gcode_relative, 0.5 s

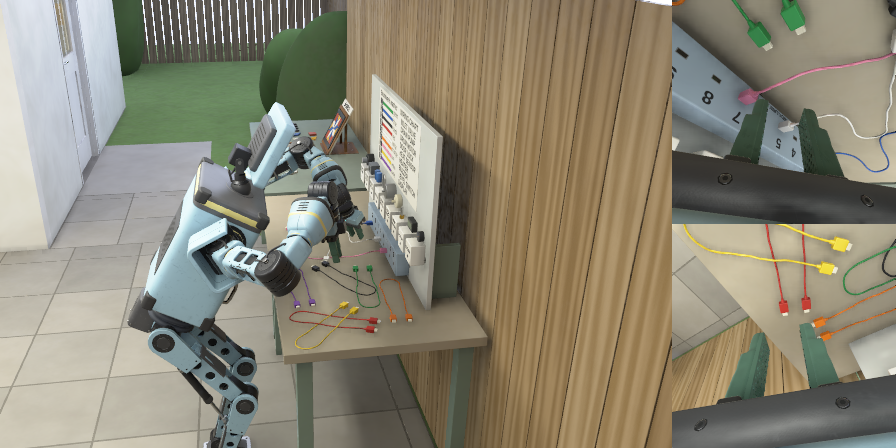R 405 -322 252, 20 -6 -98, 30 95 0, 30. L 534 60 141, 37 31 -88, -67 74 -2, 30. Base. Camera 134 -2100 1160, 14 90 -41, 99 -15 0

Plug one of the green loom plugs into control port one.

T2 G91 G1 X-5.7 Y-38.9 Z-41.9 A-1.3 B0.1 C30.0 S29.7
